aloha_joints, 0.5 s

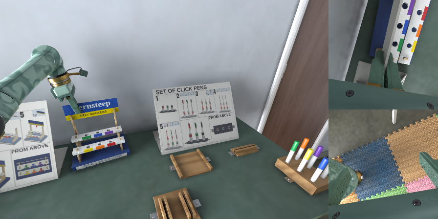R joints 47 115 -37 121 134 -64 -7, 421 -437 181, 35 24 -91, 57 -82 1, 110. L joints 103 68 -60 50 128 -131 -9, 528 625 211, 16 -11 -98, -61 -80 -1, 2. Torso joints 205. Base. Head 28 27. Camera 208 44 498, 78 43 -45, 48 -88 0
[1.791, 1.184, -1.042, 0.868, 2.233, -2.293, -0.148, 0.02, 0.825, 2.004, -0.648, 2.113, 2.345, -1.120, -0.119, 1.00, 0.205, 0.000, 0.000, 0.000, 0.497, 0.467]

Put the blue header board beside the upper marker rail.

[1.768, 1.190, -1.037, 0.872, 2.223, -2.263, -0.169, 0.00, 0.824, 2.003, -0.646, 2.113, 2.344, -1.121, -0.116, 1.00, 0.205, 0.000, 0.000, 0.000, 0.498, 0.468]
